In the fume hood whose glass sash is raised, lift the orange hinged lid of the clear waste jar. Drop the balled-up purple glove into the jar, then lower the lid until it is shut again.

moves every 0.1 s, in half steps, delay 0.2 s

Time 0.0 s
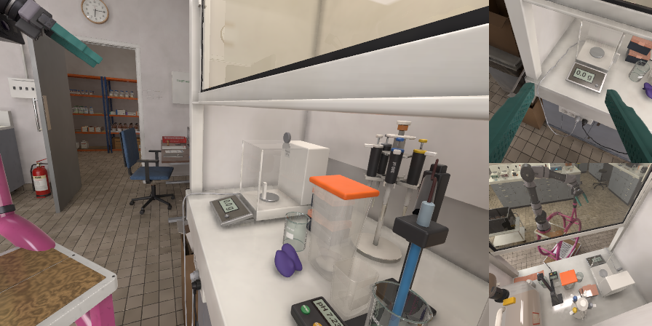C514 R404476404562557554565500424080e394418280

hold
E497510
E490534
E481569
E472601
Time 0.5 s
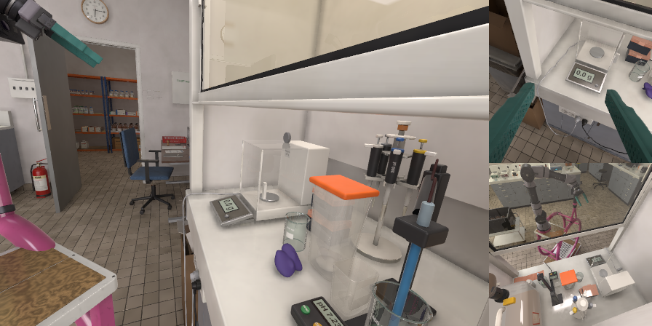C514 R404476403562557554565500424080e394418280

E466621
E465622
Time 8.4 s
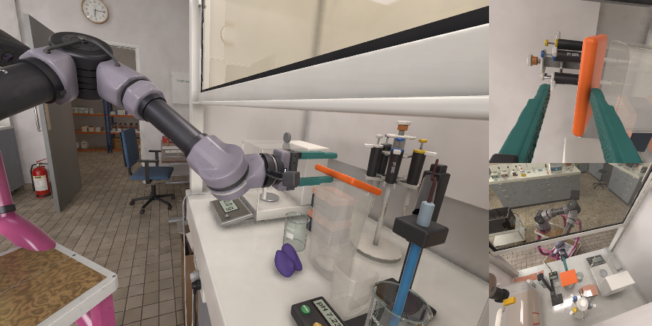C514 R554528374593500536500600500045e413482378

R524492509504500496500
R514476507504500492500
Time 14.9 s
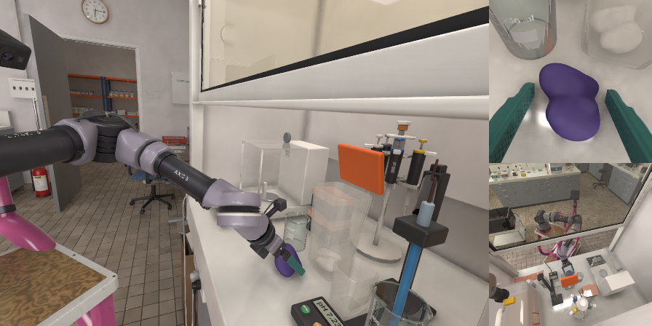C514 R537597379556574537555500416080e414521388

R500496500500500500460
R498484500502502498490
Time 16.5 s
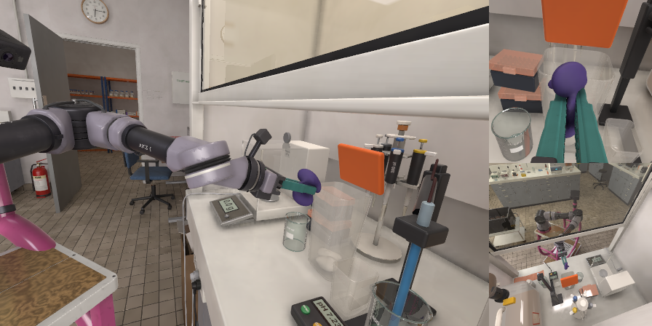C514 R543539371590525536537500407007e398515389

R575488526
R557508523502500496495
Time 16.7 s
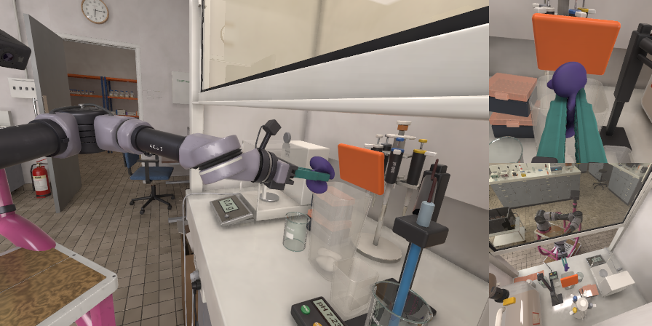C514 R552533373592517535536500407008e402517389

R543514514502500498495
R526516509500500498495
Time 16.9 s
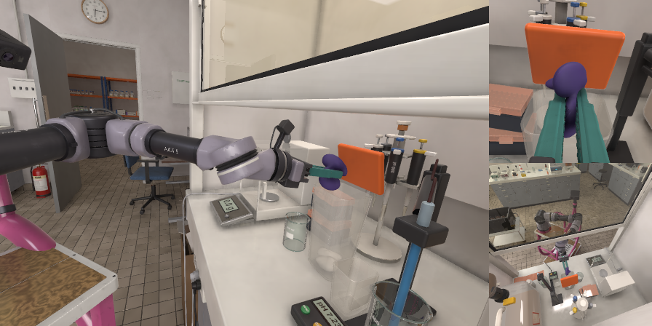C514 R558533376593515535535500406009e408520388

R516514505
R506508502
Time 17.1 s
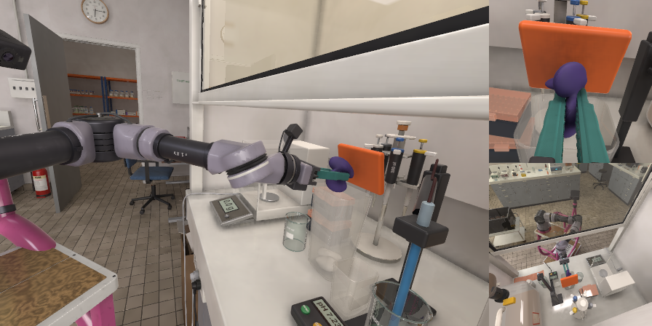C514 R562534377593514535535500406009e412522388

R500502502
hold
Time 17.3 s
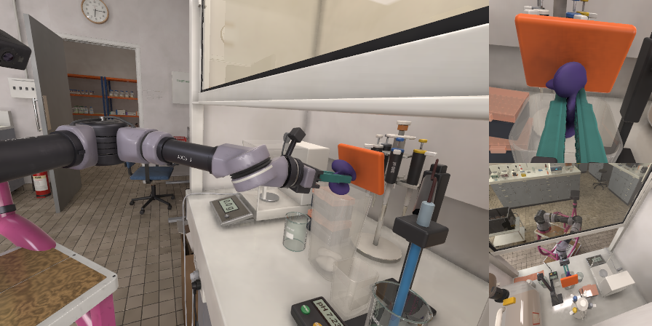C514 R565536378593514535535500406007e414524388

hold
hold
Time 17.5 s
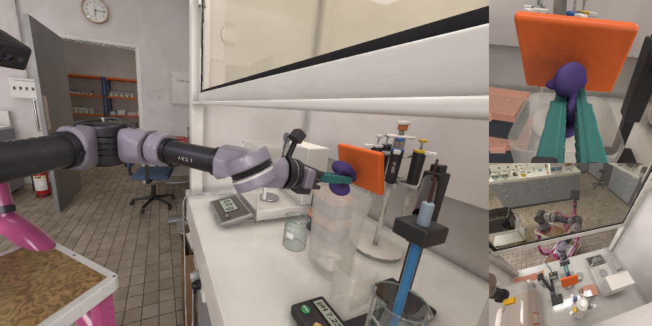C514 R565536378593514535535500406007e414524388

hold
R498496498500500500540
R498496498500500500540
R498496498500500500540
R498496498500500500540
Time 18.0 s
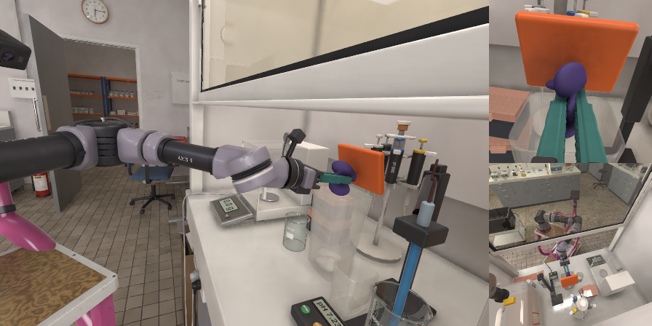C514 R565536378593514535535500406007e414524388

R498496500500500500533
hold
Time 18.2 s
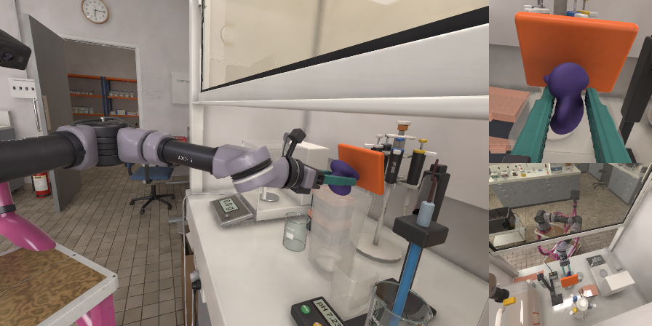C514 R565536378593514535535500406047e414524388

hold
R496498498
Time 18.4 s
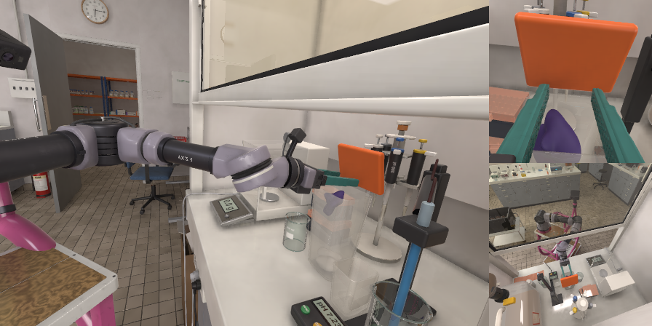C514 R565536378593514535535500406047e414524388

hold
R498498498
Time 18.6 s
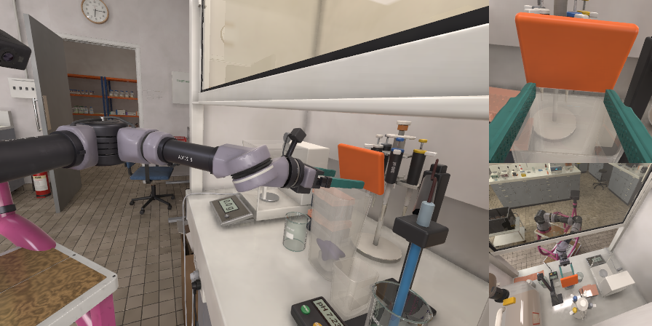C514 R565536379593514535535500406077e414524388

hold
hold
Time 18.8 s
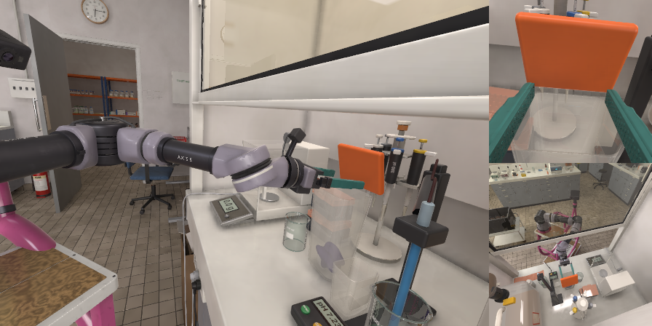C514 R565536378593514535535500406080e414524388

R498496500
R498494500
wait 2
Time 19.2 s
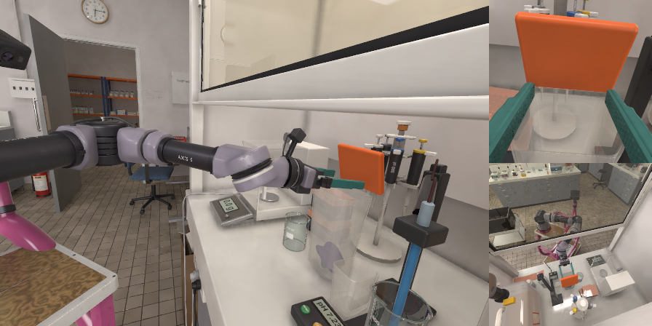C514 R565536379593514535535500406080e414524388

hold
R497490488510500501500
R495484480518502503500
